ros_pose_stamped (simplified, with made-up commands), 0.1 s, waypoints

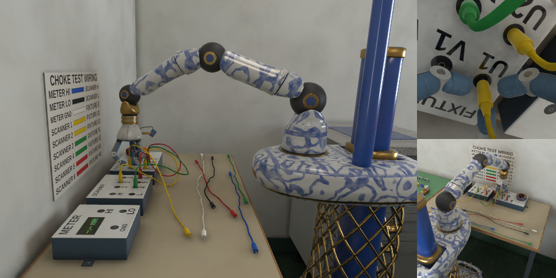R 656 -96 868, 0 13 -99, -1 99 13, 27, tips 0 -23 133, 17 10 132, -18 10 133. Base. Camera 413 1010 1210, -4 -98 -21, -100 3 3
pose: {position: {x: 0.6562, y: -0.0960, z: 0.8684}, orientation: {x: 0.007, y: -0.998, z: -0.064, w: 0.000}}
gripper: {position: 0.0267}
thumb: {thumb_x: 0.0000, thumb_y: -0.0233, thumb_z: 0.1332}
index: {index_x: 0.0175, index_y: 0.0098, index_z: 0.1321}
middle: {middle_x: -0.0179, middle_y: 0.0104, middle_z: 0.1326}
base: {forward: 0.0000, left: 0.0000, turn_left: 0.000}

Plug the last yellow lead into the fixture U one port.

pose: {position: {x: 0.6567, y: -0.0977, z: 0.8808}, orientation: {x: 0.006, y: -1.000, z: -0.011, w: -0.001}}
gripper: {position: 0.0249}
thumb: {thumb_x: 0.0000, thumb_y: -0.0212, thumb_z: 0.1323}
index: {index_x: 0.0176, index_y: 0.0098, index_z: 0.1321}
middle: {middle_x: -0.0180, middle_y: 0.0104, middle_z: 0.1326}
base: {forward: 0.0005, left: -0.0004, turn_left: 0.000}
